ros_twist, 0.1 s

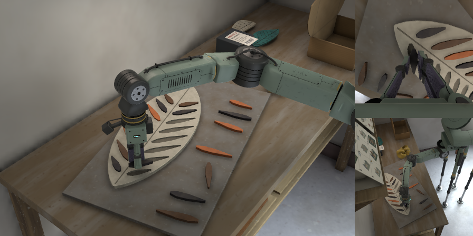R 685 446 68, 0 -1 -100, 81 -59 0, 18. Base. Camera -6 1050 917, 53 -59 -61, -74 -67 1

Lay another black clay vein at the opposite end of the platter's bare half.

twist: {linear: {x: -0.001, y: 0.021, z: -0.027}, angular: {x: 0.00, y: -0.01, z: 0.09}}
gripper: {position: 0.014}
cmd_vel: {linear: {x: 0.000, y: 0.000}, angular: {z: 0.00}}
